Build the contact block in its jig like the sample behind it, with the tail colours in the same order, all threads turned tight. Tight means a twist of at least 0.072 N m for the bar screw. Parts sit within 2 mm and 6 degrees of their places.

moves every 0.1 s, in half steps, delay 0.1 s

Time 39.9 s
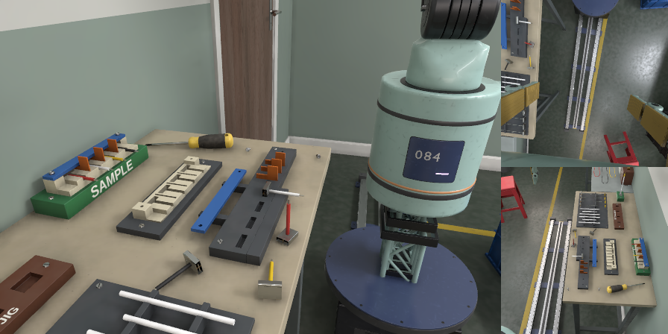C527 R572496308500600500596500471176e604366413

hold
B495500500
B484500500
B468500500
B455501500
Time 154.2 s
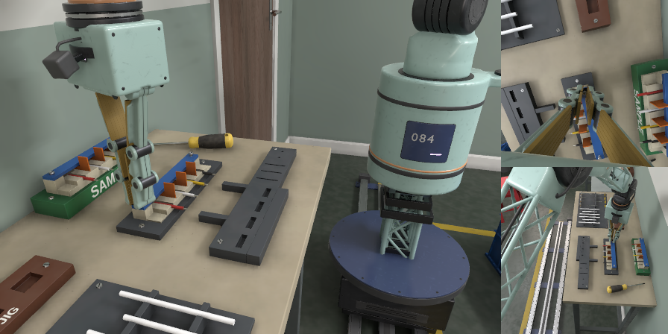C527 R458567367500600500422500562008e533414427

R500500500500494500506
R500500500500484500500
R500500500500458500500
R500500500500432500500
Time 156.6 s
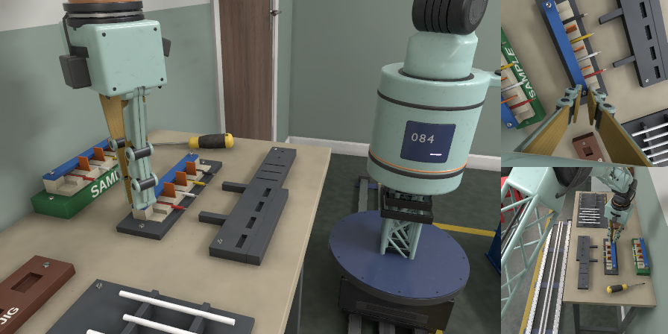C527 R458567367500600500574500433014e533413427

R500500500500418500500
R500500500500418500500
R500498500500416500500
R500500500500416500500
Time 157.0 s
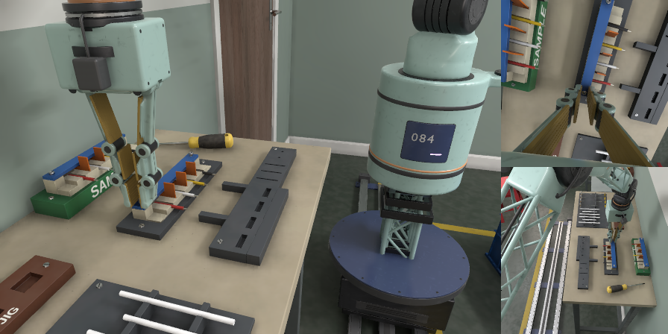C527 R458567367500600500599499488014e533413427

R500500500500416500500
R500500500500418500500
R500500500500418500500
R500500500498418501500
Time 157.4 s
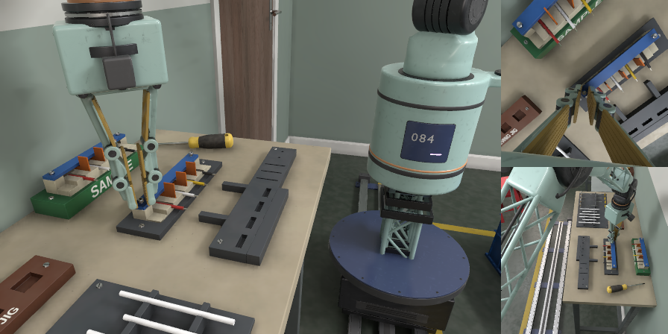C527 R458567367501600500588499547014e533414427

R500500500498416501500
R500500500500416500500
R500500500500418500500
R500500500500418500500
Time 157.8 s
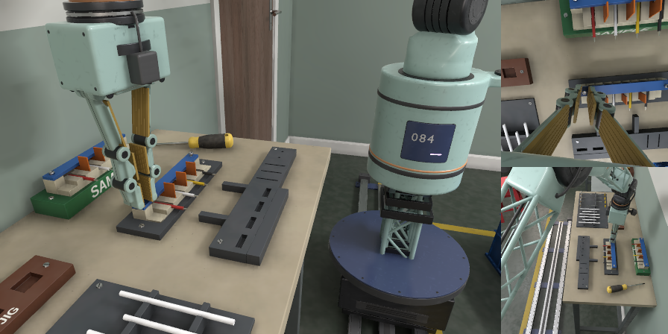C527 R458567367500600500544500590014e533413427

R500498500500416500500
R500500500500416500500
R500502500500416500500
R500500500500436500500
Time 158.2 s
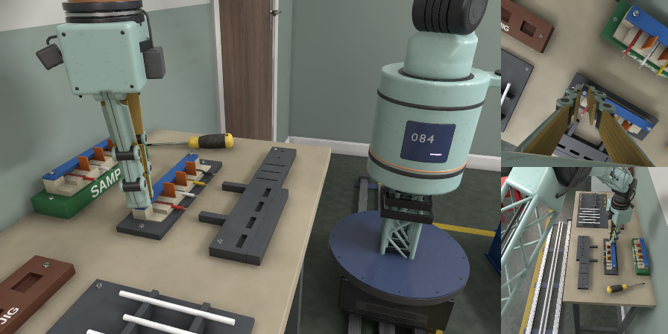C527 R458567367500600500484500599014e533413427

R500500500500468500500
hold
hold
hold
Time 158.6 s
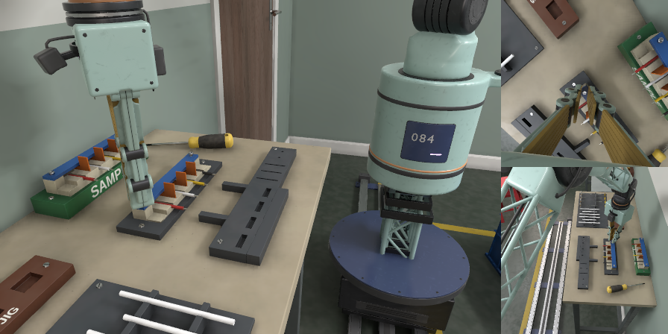C527 R458567367500600500456500590014e533413427

R500500500500508500494
R500500500500518500500
R500500500500542500500
R500500500500568500500
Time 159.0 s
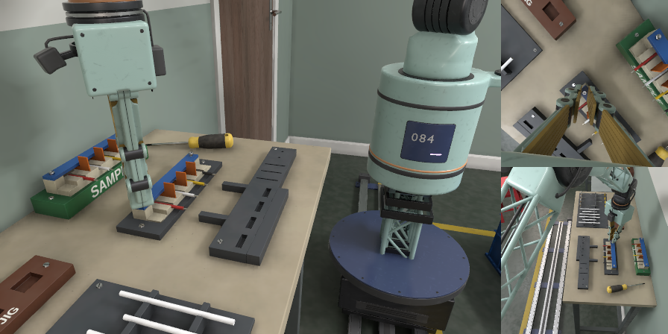C527 R458567367500600500461500592014e533413427

R500500500500582500497
R500500500500584500500
R500500500500582500500
R500500500500584500500
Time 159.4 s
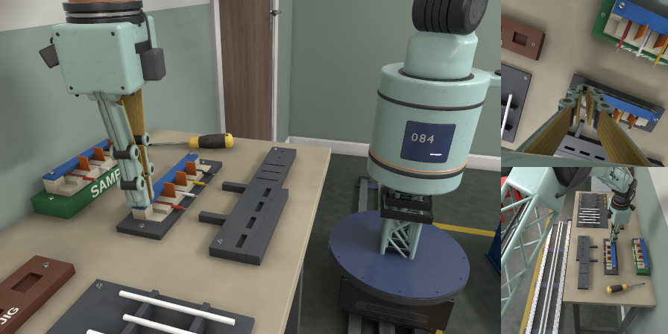C527 R458567367500600500515500599008e533413427

R500500500500584500500
R500500500500584500500
R500500500500582500500
R500500500500582500500
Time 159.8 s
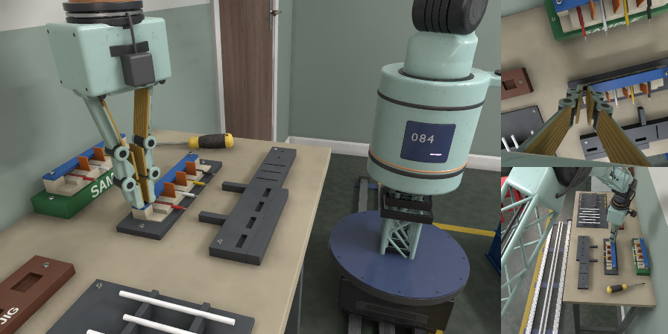C527 R458567367500600500570500572008e533413427

R500500500500584500500
R500500500500584500500
R500500500500584500500
R500500500500584500500
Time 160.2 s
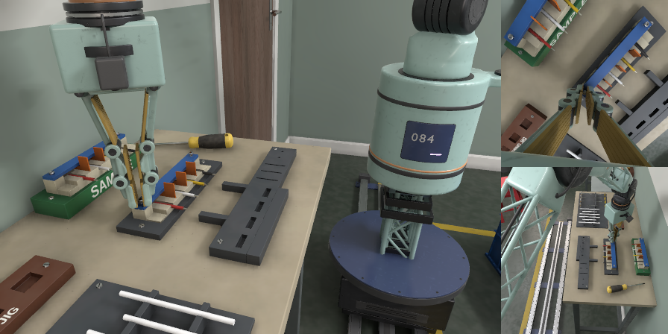C527 R458567367500600500598500518008e533413427

R500500500500582500500
R500500500500582500500
R501500502500584500500
R503500500500584500500
